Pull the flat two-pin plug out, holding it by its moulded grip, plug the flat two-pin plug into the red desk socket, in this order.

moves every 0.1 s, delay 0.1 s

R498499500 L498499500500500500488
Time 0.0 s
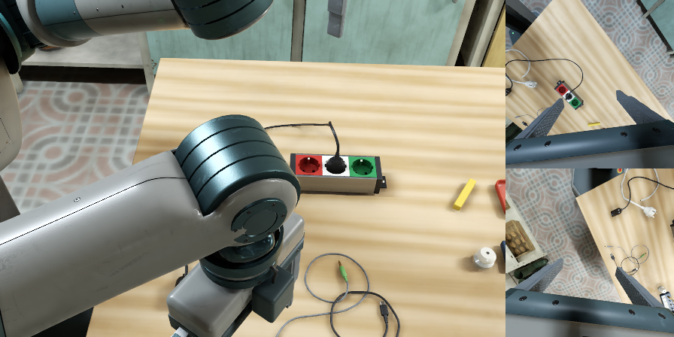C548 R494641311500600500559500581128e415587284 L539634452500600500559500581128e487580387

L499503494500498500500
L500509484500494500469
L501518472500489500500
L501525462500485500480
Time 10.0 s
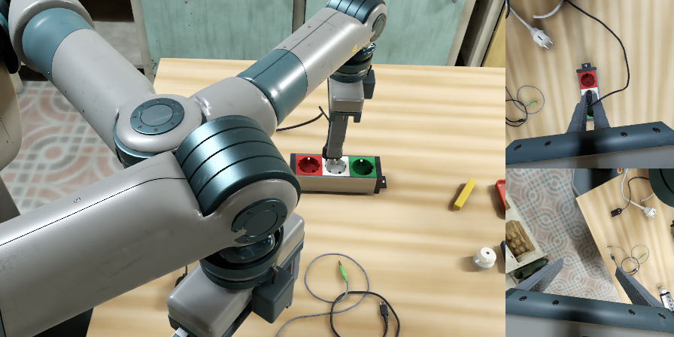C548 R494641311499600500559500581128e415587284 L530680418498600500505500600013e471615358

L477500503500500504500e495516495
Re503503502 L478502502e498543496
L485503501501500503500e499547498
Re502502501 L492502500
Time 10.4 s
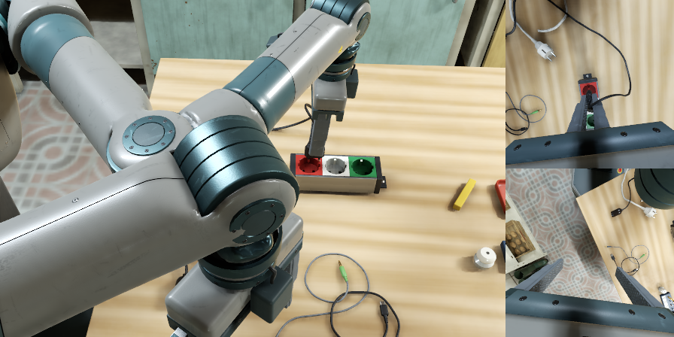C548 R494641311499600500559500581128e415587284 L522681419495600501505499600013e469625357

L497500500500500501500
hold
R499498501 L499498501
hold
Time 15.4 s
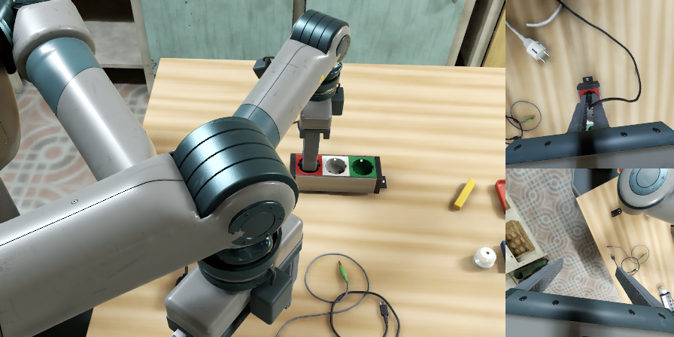C548 R494642310500600500559500581128e415588284 L521690419500600501505499600012e467647358

hold
hold
hold
L499505500
L499510500
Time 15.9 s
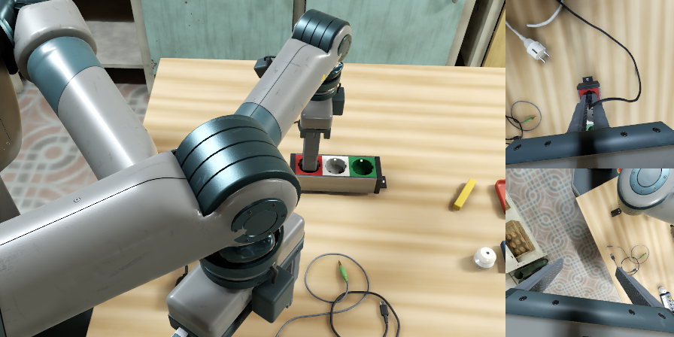C548 R494641311500600500559500581128e415587284 L521690419500600500505500600012e467646358

L499514500e497515502
L499517500
L499518500
L499517500
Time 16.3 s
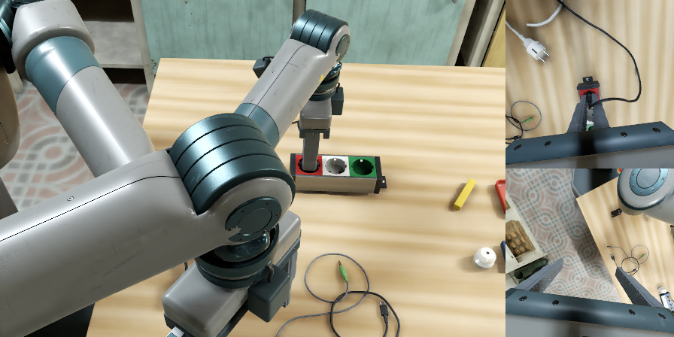C548 R494641311500600500559500581128e415587284 L521690419501600500505499600012e467647358

L499512500
L499506500
L499502500
L499498500
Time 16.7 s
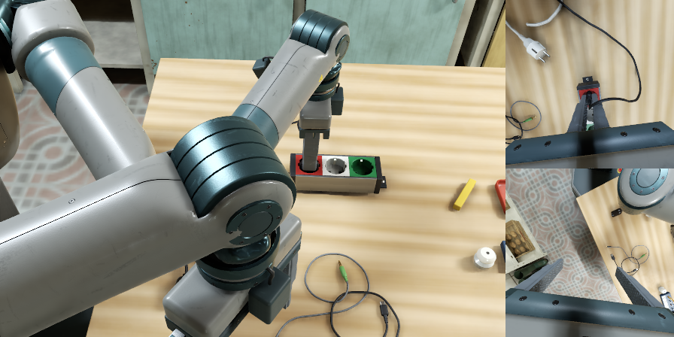C548 R494642310500600500559500581128e415588284 L521690419501600501505499600012e467647358

hold
hold
hold
L499498500500500500522
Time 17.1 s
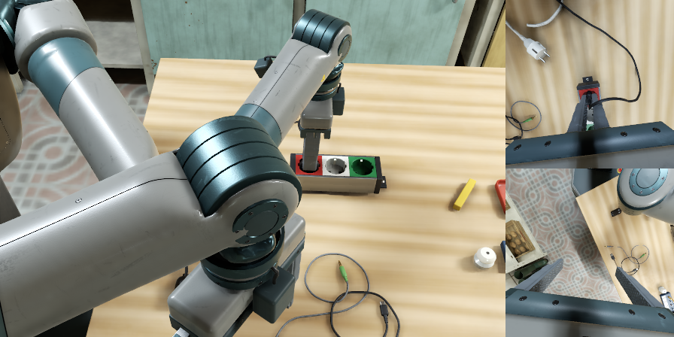C548 R495641311499600500559500581128e415587284 L521690419500600501505500600012e468647358

hold
hold
hold
L501495500499500500516
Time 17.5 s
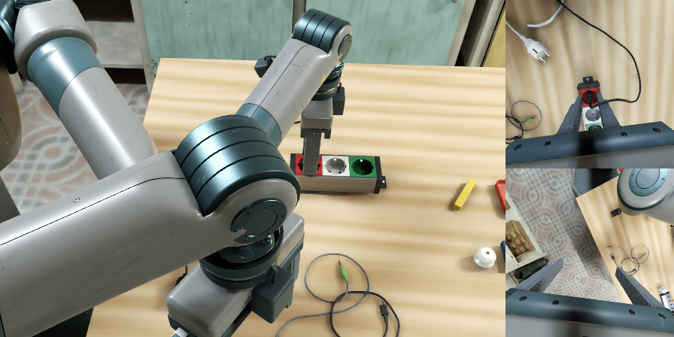C548 R494641311500600500559500581128e415587284 L521690419500600501505499600034e468647358

L505488500e506488501
L511477500e508472499
L516465500e511461500
L517455499e511448501
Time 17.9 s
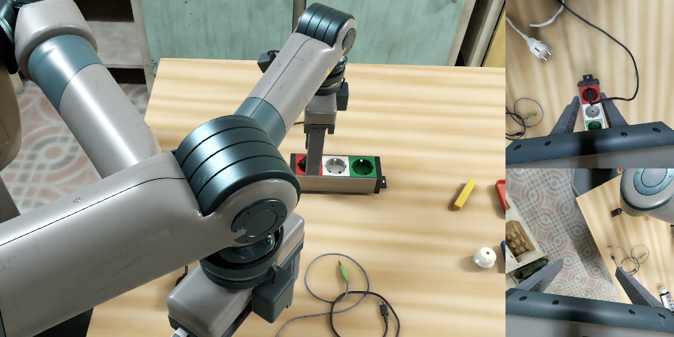C548 R494641311500600500559500581128e415587284 L524685419500600500505500600050e470639358

L516448500e510448502
Re501503501 L511451500e508456503
L505460500e504467503
Re502502502 L502472500e500473501
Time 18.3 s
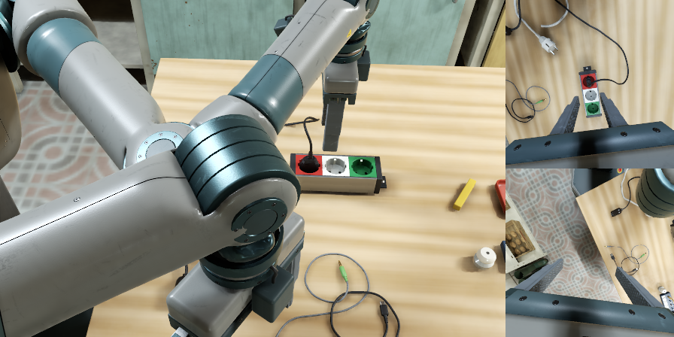C548 R494642311500600500559500581128e415587284 L529668418500600500505500600050e473622360

L500483500e497477499
L499490500e498486499
Le498494499
hold
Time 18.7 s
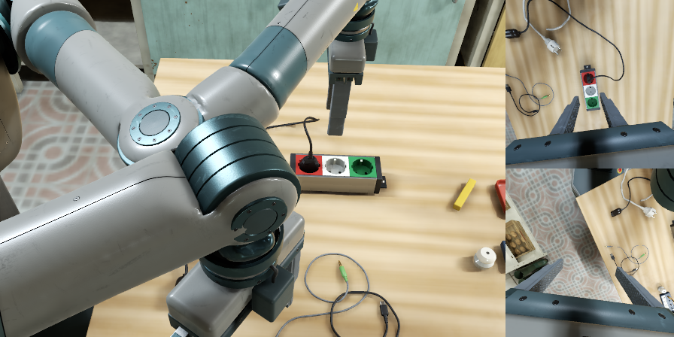C548 R494641311500600500559500581128e415587284 L530662418500600500505500600050e473616359

hold
hold
L499499501
hold
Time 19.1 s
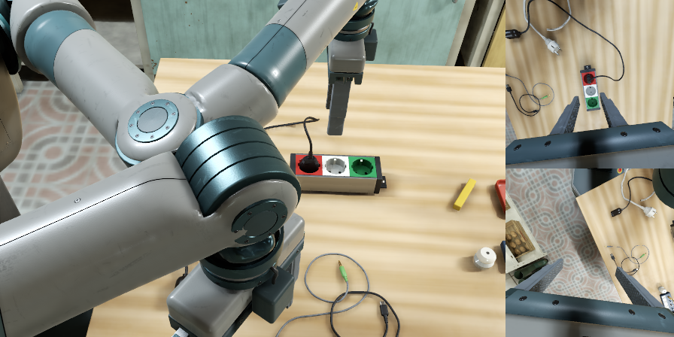C548 R494641311500600500559500581128e415587284 L530662418500600500505500600050e473615359

hold
hold
hold
hold
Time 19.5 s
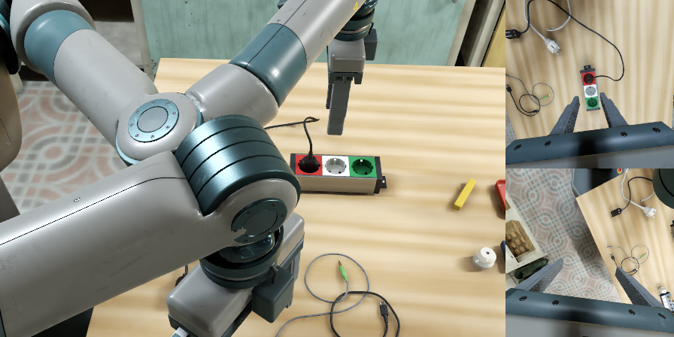C548 R494641311500600500559500581128e415587284 L530662418500600500505500600050e473615360

hold
hold
hold
hold
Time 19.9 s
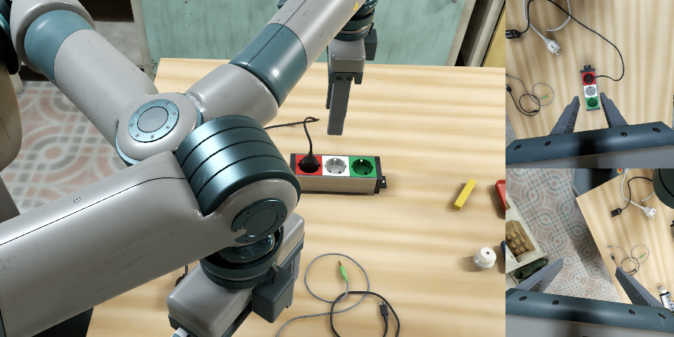C548 R494641311500600500559500581128e415587284 L530662418500600500505500600050e473615360

done
